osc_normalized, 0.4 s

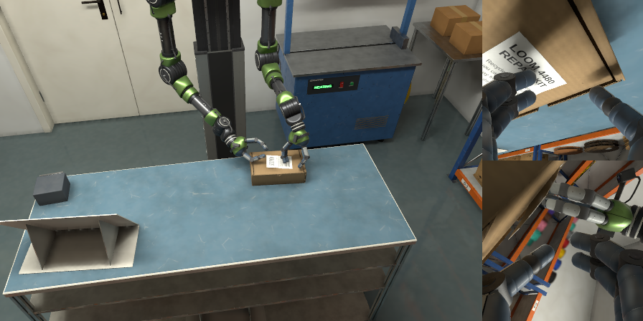R 447 125 922, 53 85 4, -64 36 68, 16, tips 0 -17 146, 12 16 147, -12 16 147. L 504 248 892, 34 -25 -91, 69 72 6, 53, tips 0 35 145, 12 -34 146, -12 -34 147. Base. Camera 1662 -117 2055, -72 8 -69, 14 99 -3

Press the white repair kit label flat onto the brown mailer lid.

[-0.004, -0.050, 0.000, 0.000, 0.000, 0.000, 0.75, 0.000, 0.000, 0.000, 0.000, 0.000, 0.000, 0.000, 0.000, 0.000, 0.000, 0.000, 0.000, 0.000, 0.000, 0.000, 0.13, 0.000, 0.000, 0.000, 0.000, 0.000, 0.000, 0.000, 0.000, 0.000, 0.000, 0.000, 0.000]
